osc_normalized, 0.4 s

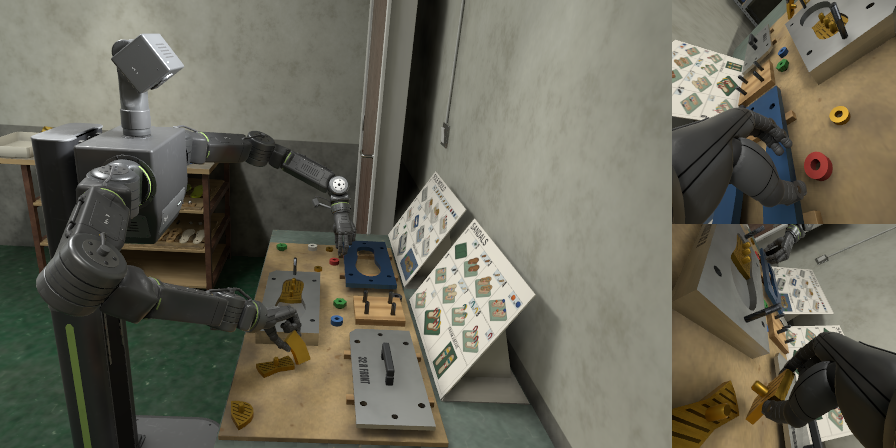R 443 -240 79, 53 2 -85, 47 82 32, 18, tips 14 18 104, 13 59 105, 5 37 54, -8 34 49, -18 34 44. L 563 298 64, 0 0 -100, -26 97 0, 38, tips 12 -14 104, 20 -65 105, 5 -65 105, -8 -34 55, -18 -33 50. Base. Camera 482 -1164 714, 4 93 -36, 100 -2 6

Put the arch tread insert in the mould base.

[0.051, -0.156, 0.039, 0.365, 0.339, -0.250, 0.92, -0.010, -0.002, 0.001, 0.000, 0.000, 0.000, 0.000, 0.006, -0.012, -0.006, 0.006, -0.009, -0.001, 0.006, -0.006, 0.000, 0.000, 0.000, 0.000, 0.000, 0.000, 0.06, 0.000, 0.000, 0.000, 0.000, 0.000, 0.000, 0.000, 0.000, 0.000, 0.000, 0.000, 0.000, 0.000, 0.000, 0.000, 0.000, 0.000, 0.000]
